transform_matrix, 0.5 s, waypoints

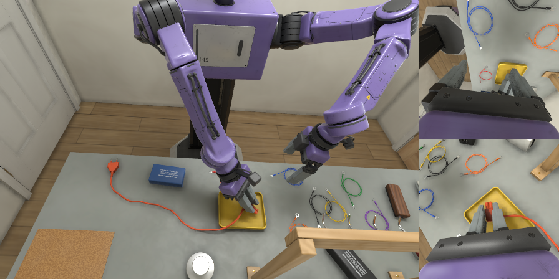R 586 76 826, 37 52 -77, 82 -57 1, 19. L 498 194 908, -4 -25 -97, 99 -16 0, 94. Base. Camera 854 -99 1459, -63 8 -77, 4 100 6
right matrix: 0.437 0.818 0.373 0.586 0.630 -0.575 0.523 0.076 0.642 0.007 -0.766 0.826; gripper: 0.019
left matrix: 0.156 0.987 -0.044 0.498 0.954 -0.162 -0.252 0.194 -0.256 -0.003 -0.967 0.908; gripper: 0.094
base: 0.000 0.000 0.000

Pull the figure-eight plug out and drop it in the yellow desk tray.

right matrix: 0.442 0.818 0.367 0.586 0.628 -0.575 0.525 0.076 0.641 -0.002 -0.768 0.813; gripper: 0.050
left matrix: 0.156 0.987 -0.044 0.498 0.954 -0.162 -0.252 0.193 -0.256 -0.003 -0.967 0.908
